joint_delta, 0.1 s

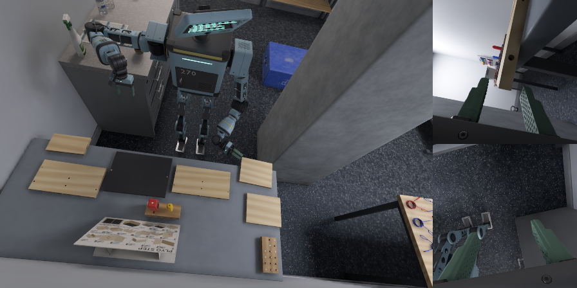R joints 91 92 -66 138 -85 94 -134, 291 -386 1076, 8 0 -100, 1 -100 0, 70. L joints 21 17 -39 70 109 90 -157, 434 383 769, 50 86 1, 0 1 -100, 44. Torso joints 493. Base. Camera 1092 72 2058, -49 9 -87, -9 98 15

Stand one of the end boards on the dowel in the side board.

L513512513481510474509500 B500500500
